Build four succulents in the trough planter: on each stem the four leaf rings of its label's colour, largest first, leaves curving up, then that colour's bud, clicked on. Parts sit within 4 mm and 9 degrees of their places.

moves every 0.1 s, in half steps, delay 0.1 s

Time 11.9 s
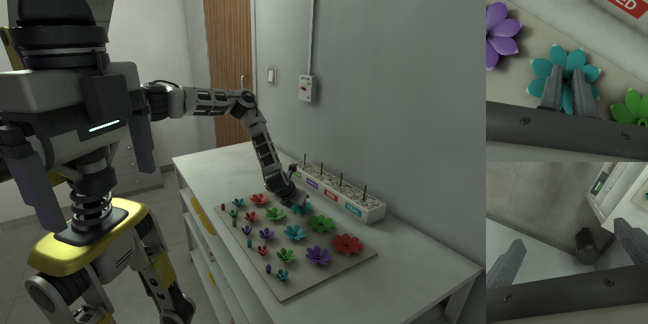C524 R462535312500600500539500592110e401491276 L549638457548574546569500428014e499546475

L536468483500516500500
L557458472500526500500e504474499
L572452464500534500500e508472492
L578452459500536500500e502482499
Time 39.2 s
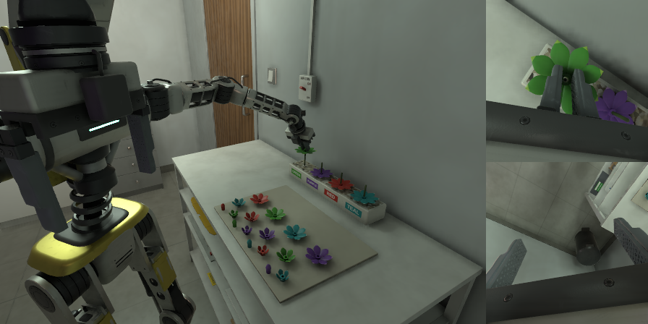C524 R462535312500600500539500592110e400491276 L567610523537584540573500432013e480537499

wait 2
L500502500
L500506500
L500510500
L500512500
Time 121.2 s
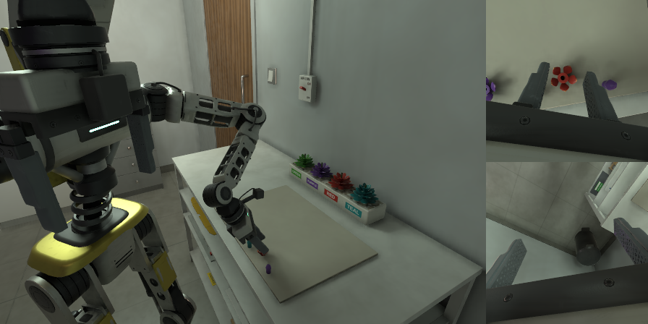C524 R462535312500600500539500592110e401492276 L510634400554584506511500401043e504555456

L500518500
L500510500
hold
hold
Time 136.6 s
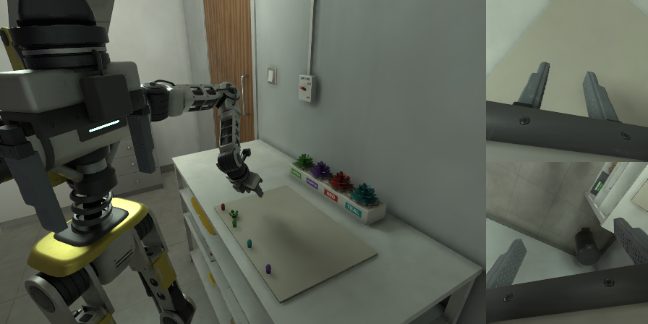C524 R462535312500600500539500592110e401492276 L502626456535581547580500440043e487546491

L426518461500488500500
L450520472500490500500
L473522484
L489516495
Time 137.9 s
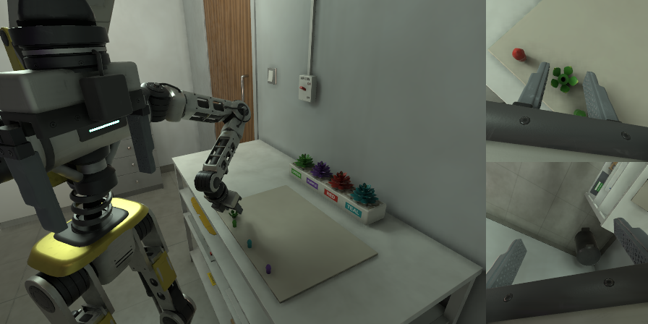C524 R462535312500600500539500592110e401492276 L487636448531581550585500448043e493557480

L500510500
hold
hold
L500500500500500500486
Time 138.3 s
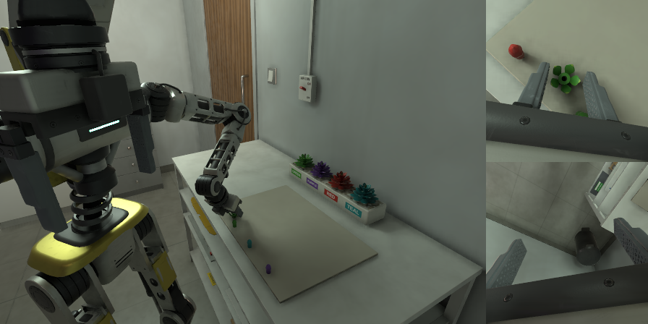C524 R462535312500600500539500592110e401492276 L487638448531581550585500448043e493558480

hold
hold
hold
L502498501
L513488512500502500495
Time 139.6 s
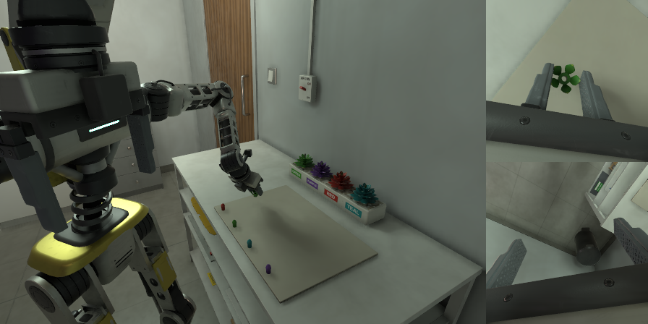C524 R462535312500600500539500592110e401492276 L510628470537581545577500436033e476541501

L581470574500516500500
L579470574500516500500
L579470574500516500500
L581470574501516498500
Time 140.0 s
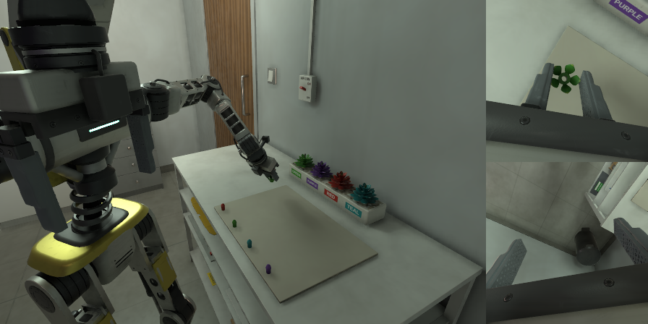C524 R462535312500600500539500592110e400492276 L528622485542581540569500428033e465536507

L581470574501516498500
L581470574502514501500
L579470574502514501500
L580470572500516500500
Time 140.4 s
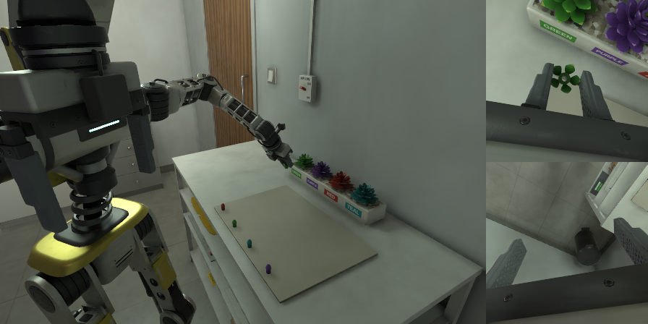C524 R462534312500600500539500592110e400492276 L545615502546581536561500421033e463535508

L578470571501516498500
L571472565501514498500
L559480556500512500500
L539496538502508501500
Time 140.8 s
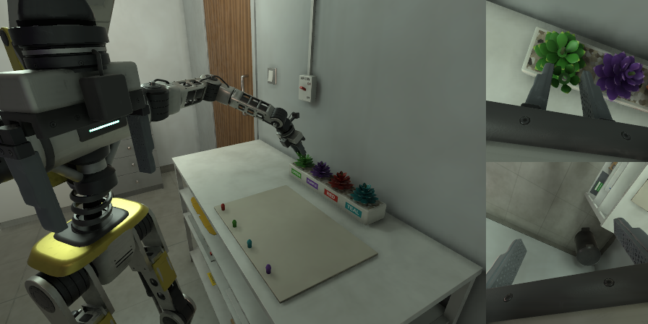C524 R462534312500600500539500592110e400492276 L563609518551581530551499414033e470536505

L521510520502504501500
L508510508
hold
L500500500
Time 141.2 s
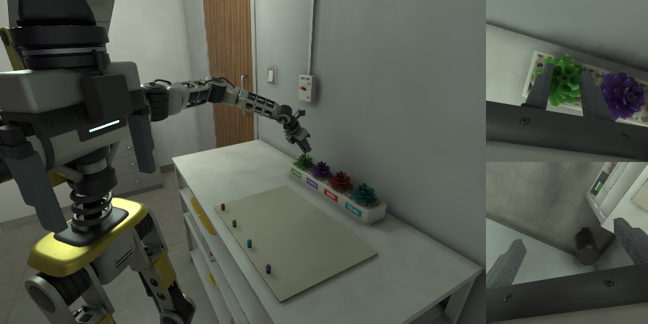C524 R462535312500600500539500592110e400492276 L567609522551581529549500413033e473537503

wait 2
L500502500
L502504499
L502508499
L500510500
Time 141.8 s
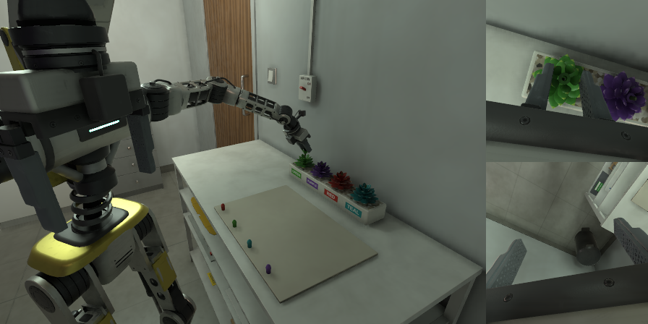C524 R462535312500600500539500592110e401492276 L568610522551581529549500413033e473537503

L500510500
L500512500
L500520500
L500526500
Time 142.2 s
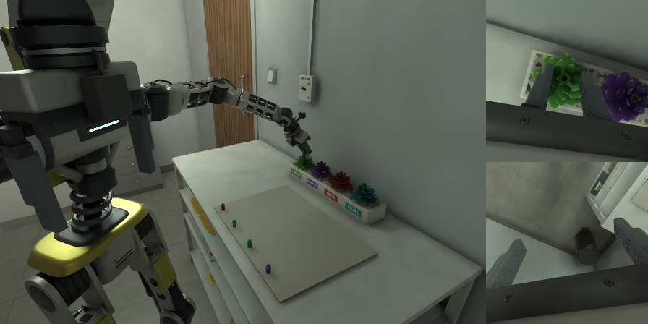C524 R462535312500600500539500592110e401492276 L568613522551581529549500413033e474538503

L500520500
L500512500
hold
hold
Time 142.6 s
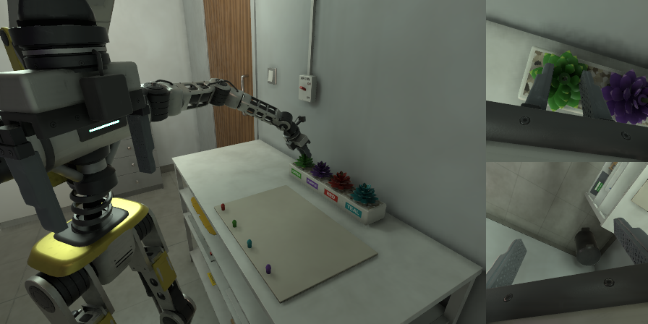C524 R462535312500600500539500592110e401492276 L568616522551581529549500413033e475539502

hold
L500502500500502500510
hold
L500500500500500500500
hold
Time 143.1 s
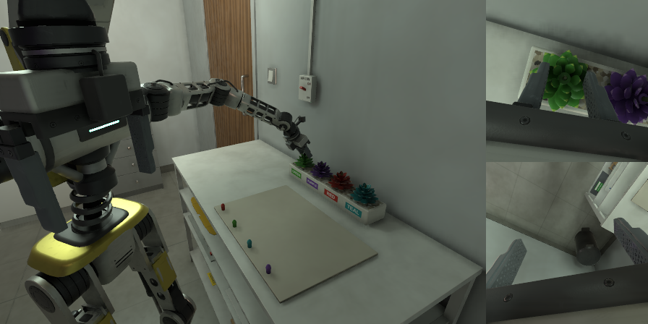C524 R462535312500600500539500592110e401492276 L568616522551581528548500412043e475539502

L501486498
L499466498
L487454480
L468458450500502500500
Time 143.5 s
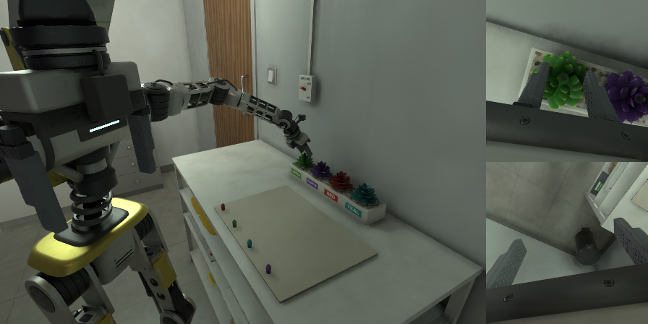C524 R462535312500600500539500592110e401492276 L568613522551581528549500413043e474538503

L455476421500502500483
L446500408500502500500
L444516404500502500500
L442522403499504502500
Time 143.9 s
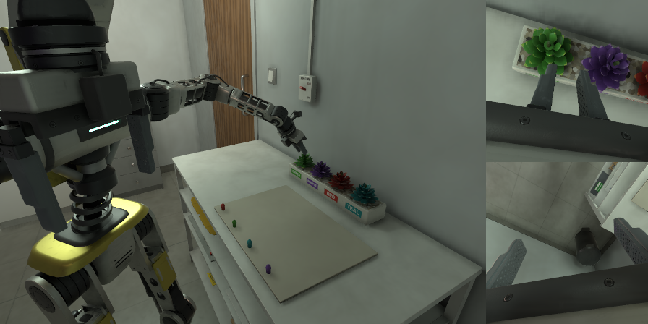C524 R462535312500600500539500592110e401492276 L557608505552581528547500412026e465535508

L442522401
L442520403500502500500
L442520401500504500500
L442522403
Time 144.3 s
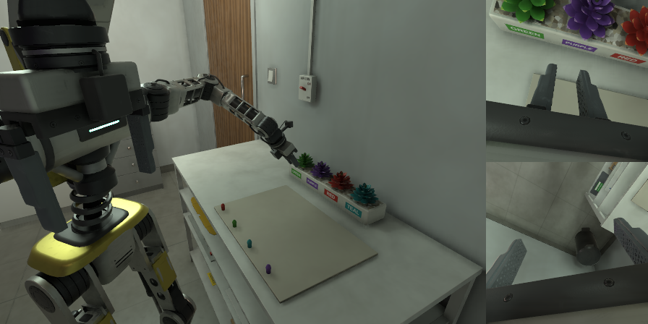C524 R462535312500600500539500592110e401492276 L545612484553581527545500411026e465535507

L444520404
L444520404499502502500
L442520401500504500500
L442520401500504500500e555522465
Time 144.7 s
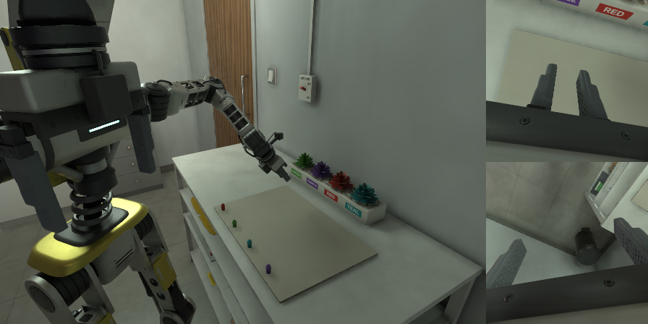C524 R462535312500600500539500592110e401492276 L534616466553581526544500410026e470538505

L444520404e562526455
L446518404500502500500e567530444
L442520403499504502500
L444518402
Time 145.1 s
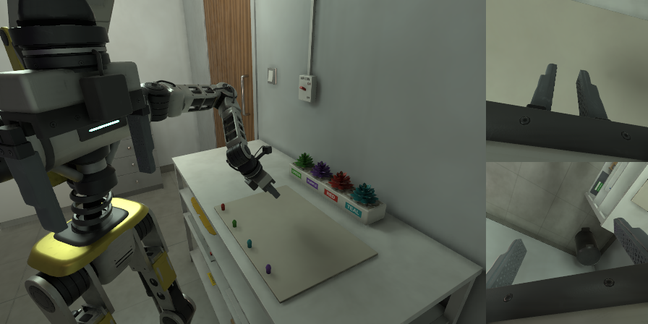C524 R462535312500600500539500592110e401492276 L520621442554581525541500409026e487546491

L442520403500502500500
L442520403500504500500
L444518408e542552402
L451516416e533544403
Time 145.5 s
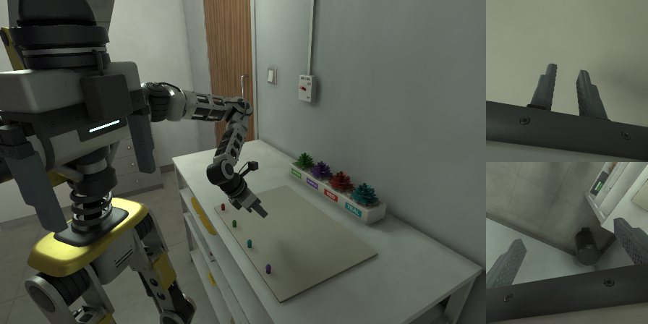C524 R462535312500600500539500592110e401492276 L508624421554581523539500408026e497558472

L462518434500502500500e525526416
L476524458e514516442
L489520480e506508471
L495512495
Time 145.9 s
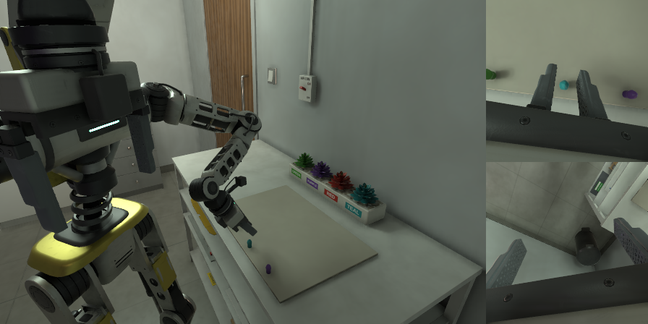C524 R462534312500600500539500592110e401492276 L501629409555581523538500408026e501562458

hold
L500500500
hold
L500508500
L500524500
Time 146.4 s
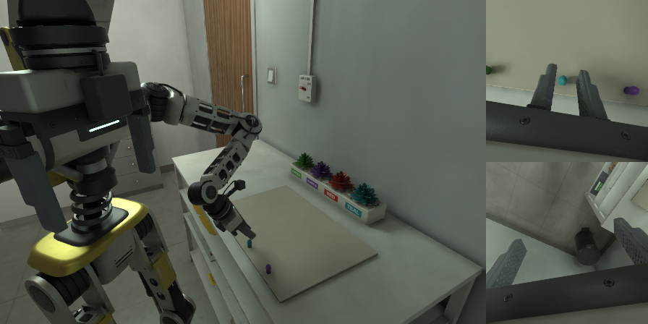C524 R462535312500600500539500592110e401492276 L501629409554581523538500408026e501562458

L500536500
L500536500
L500528500
L500516500
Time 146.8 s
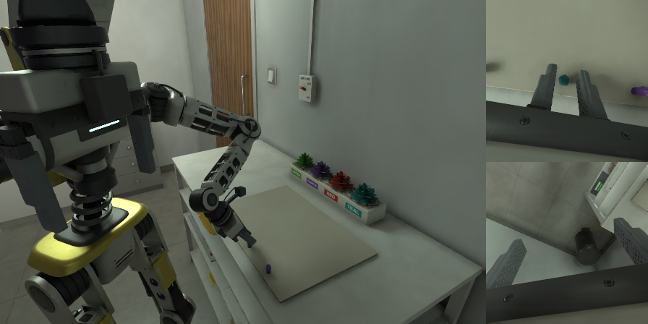C524 R462535312500600500539500592110e401492276 L501637409554581523538500408026e499566457

L500506500
L500502500
hold
L500500500500500500474
hold
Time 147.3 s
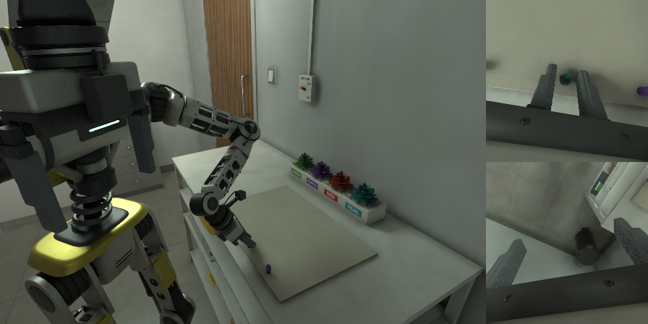C524 R462535312500600500539500592110e401492276 L501638409554581523538500408026e499566457

hold
hold
hold
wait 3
L509494505500502500500
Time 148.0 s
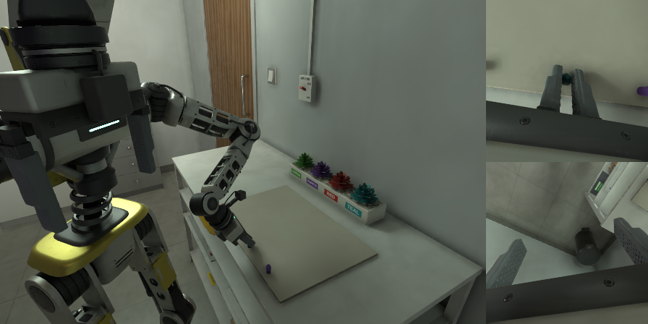C524 R462535312500600500539500592110e401492276 L501638409554581523538500408014e499566457

L523484508500504500500
L547476519500506500500
L575472529500510500500
L594472536500512500500e499440562
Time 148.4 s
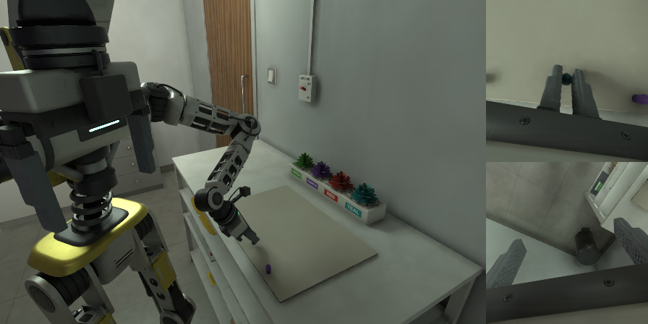C524 R462535312500600500539500592110e401492276 L506635411555581521536500407014e500562461

L601472538500512500500e494442561
L601470540500512500500e488446557
L599468540500514500500e485456548
L599470540500514500500e484460543
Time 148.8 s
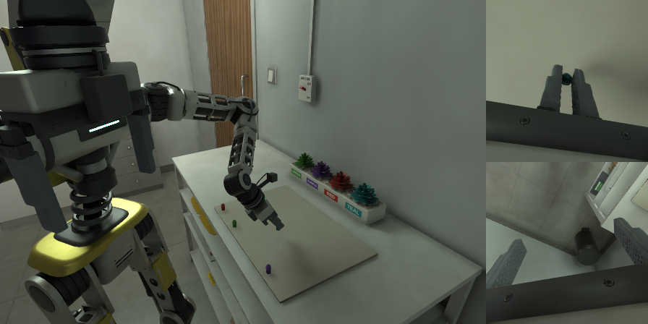C524 R462535312500600500539500592110e401492276 L529628420557581516526500403014e498548476

L601470538498512499500
L601470538498512499500
L600470538500514500500
L599470540500514500500
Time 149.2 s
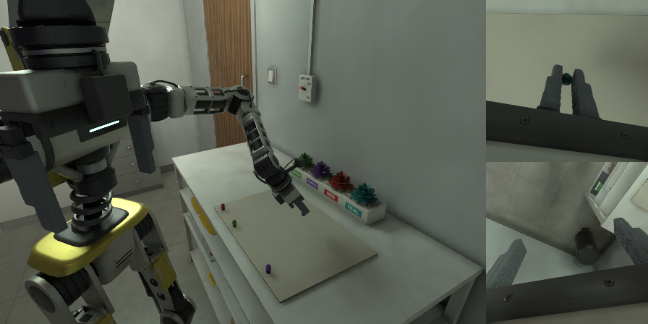C524 R462535312500600500539500592110e400492276 L548623427557581510518500402014e495543481

L599470540501512498500
L600470538501512498500e506484493
L600470538500514500500e512482485
L600470538500514500500
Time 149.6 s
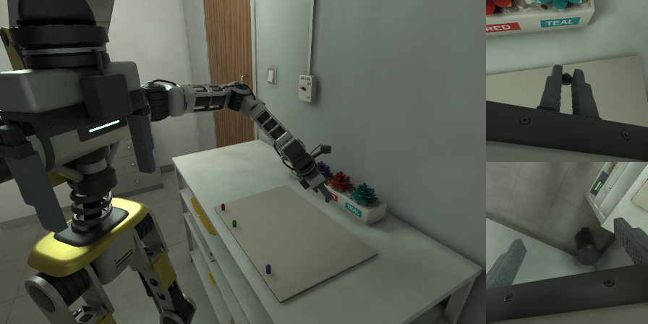C524 R462534313500600500539500592110e401491276 L572615437558581504508500400014e496539481

L599468540501514498500
L592470536501512498500
L582474533500512500500
L562488525502508501500
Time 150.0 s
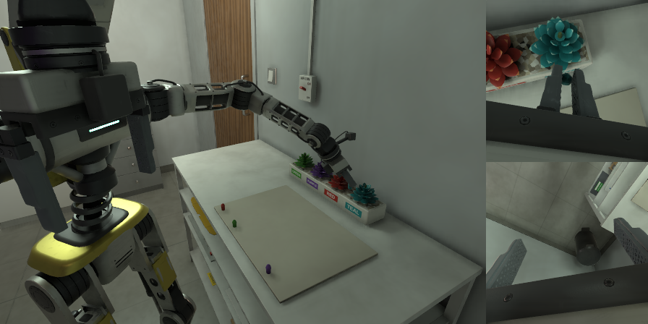C524 R462534312500600500539500592110e400492276 L592609445559581498498499400014e500539474

L537504516502506499500
L517512507
L505508504
hold
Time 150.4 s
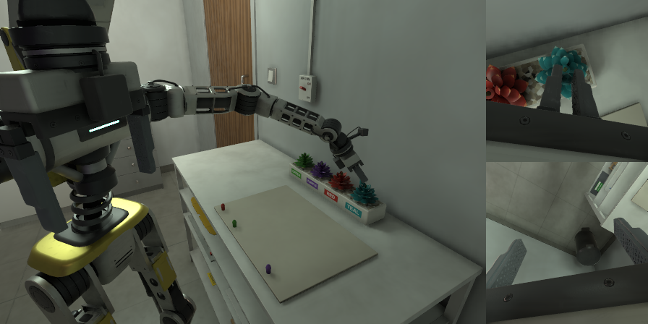C524 R462535312500600500539500592110e400492276 L600609448559581497494500400014e502541470

hold
hold
L509500498
L517500498
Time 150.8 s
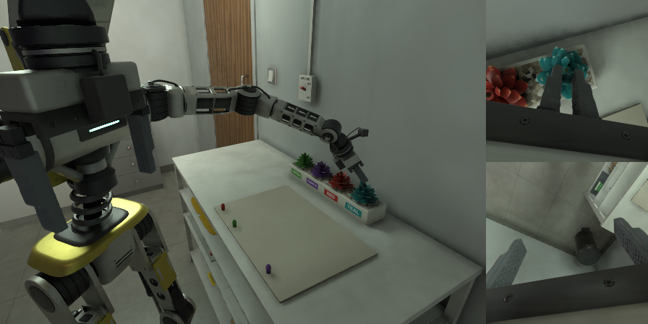C524 R462534312500600500539500592110e401492276 L600610448559581497494500400014e502542469

L518500497
L515500498
hold
L502502501
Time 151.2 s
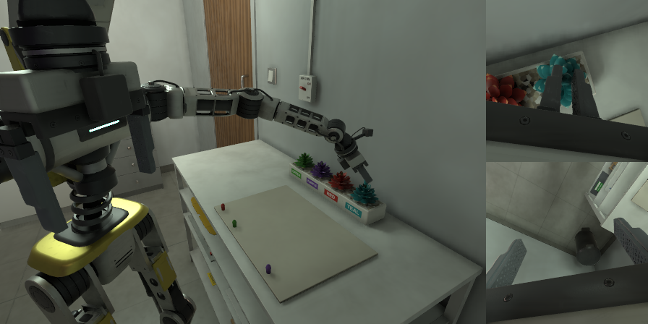C524 R462535312500600500539500592110e401492276 L603610447559581497494500400014e504543465

L502506501
L502510501
L500510500
L500510500
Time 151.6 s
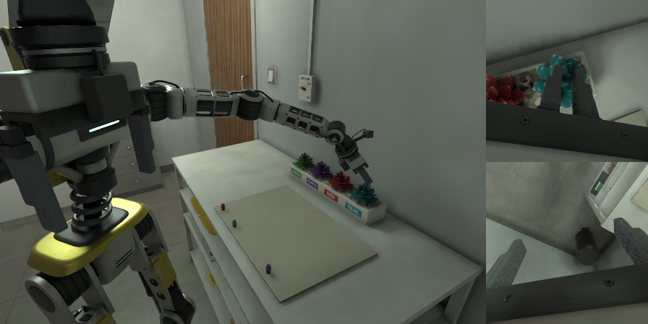C524 R462535312500600500539500592110e401492276 L603611447559581497494500400014e504544464

L500516500
L500520500
L500520500
L500524500
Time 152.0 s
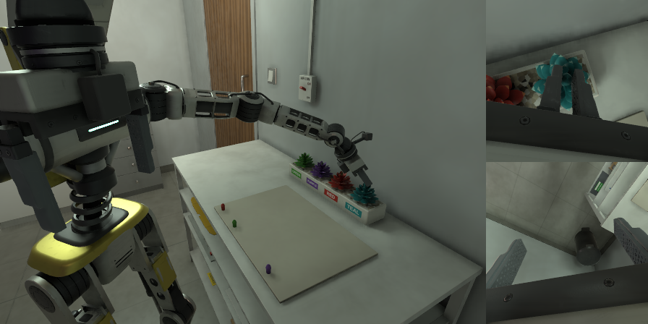C524 R461534312500600500539500592110e401492276 L603613447559580497494500400014e504546463

L500526500
hold
L500526500501500504500
hold
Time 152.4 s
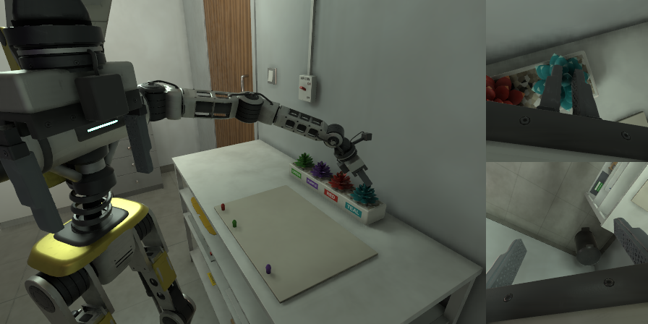C524 R461534312500600500539500592110e401492276 L603613447560580497494500400014e504546463

hold
L498514499
L498504499
L500498500
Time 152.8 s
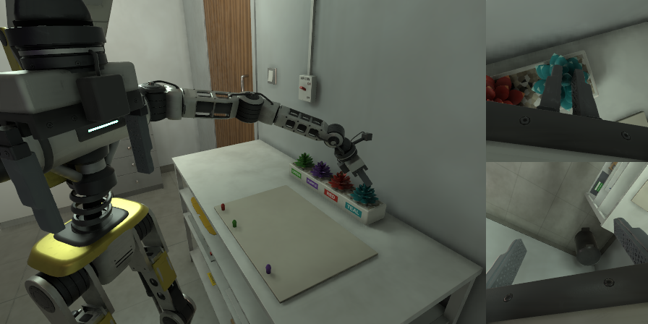C524 R461535312500600500539500592110e400492276 L603613447559580497495500400014e504546463

L500496500
hold
hold
L500494500500500500512
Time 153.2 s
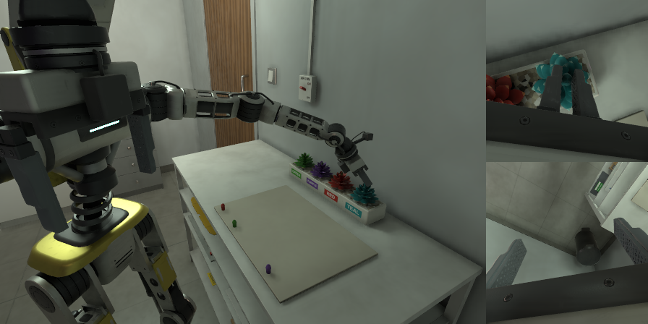C524 R462534312500600500539500592110e401492276 L603613447558581497494500400014e504546463

hold
hold
hold
L498492499
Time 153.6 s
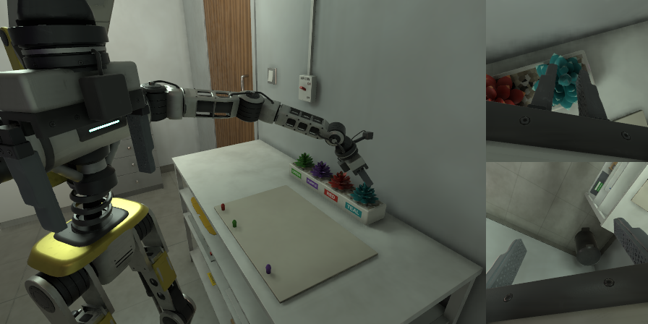C524 R462534312500600500539500592110e401492276 L603612447558581497494500400026e504545463

L494472500
L474464503500492500500
L446476508500478500500
L422498512498468501500
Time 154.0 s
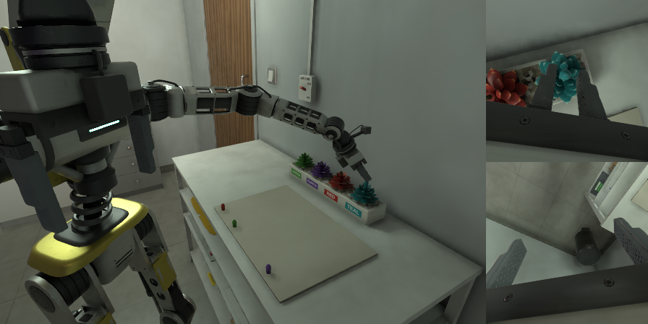C524 R462535312500600500539500592110e401492276 L600607448559581499499500400026e503541468

L409512514498464501500
L403518513499462502500e470484550
L399518512499460502500e475490539
L399518512499460502500e476500533
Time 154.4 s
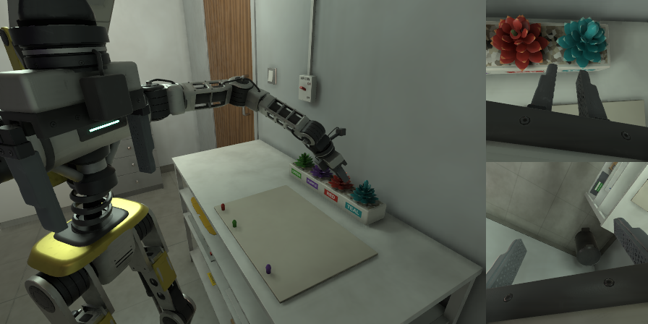C524 R462534312500600500539500592110e401492276 L580609450557581514525499403026e496536481

L399520514499462502500e477500531
L399520514498462501500
L401520512499460502500
L399520512499460502500
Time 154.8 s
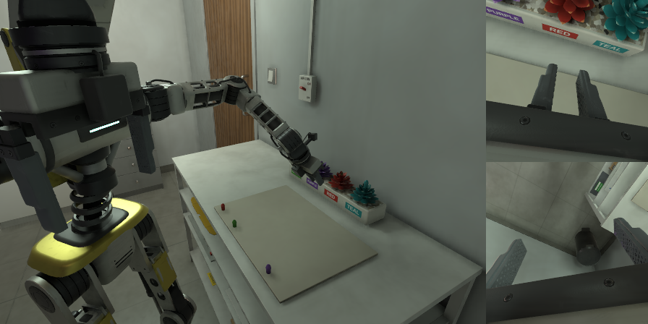C524 R462535312500600500539500592110e401492276 L559612453551582528551498414026e491536488

L399520514499462504500
L399518514499462504500
L397520511499460502500
L397520511499460502500e495508505
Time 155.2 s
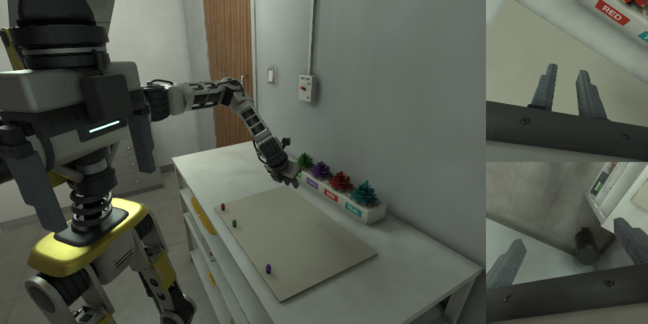C524 R462534312500600500539500592110e401492276 L537616456540582540573498431026e488538491

L397518511499462502500e498504501
L397518511499462502500
L398518509499462502500
L397520511499460504500
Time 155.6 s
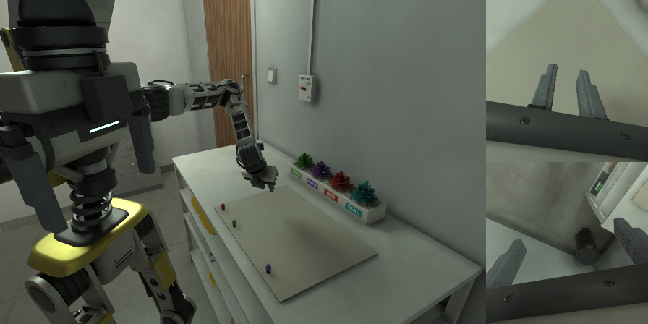C524 R462535312500600500539500592110e401492276 L513620458525583550590498457026e486540493

L398518509499460502500
L415514508499468502500
L443510503499480502500
L465508501499486502500
